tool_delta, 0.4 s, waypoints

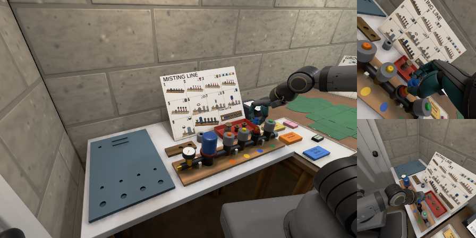R 295 330 548, 0 100 0, -42 -1 91, 18, tips 12 24 104, 20 54 105, 5 55 105. Camera 1283, -1 50 87, 100 3 0

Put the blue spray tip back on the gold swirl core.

R493491505501500500485t501511497i499493498m500494498
